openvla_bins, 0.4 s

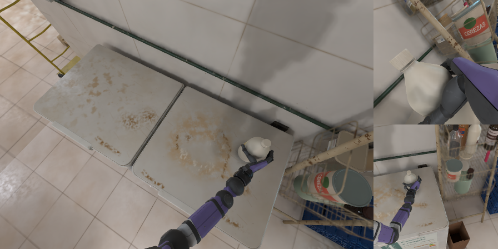R 355 119 757, 16 -79 59, 98 18 -3, 93, tips 14 -24 115, 21 118 110, 4 119 114, -13 119 111, -29 114 89. Base. Camera 1811, 0 -36 -93

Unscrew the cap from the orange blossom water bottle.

128 119 105 105 159 121 255 129 128 128 128 128 128 128 128 128 128 128 128 128 128 128 128 128 128
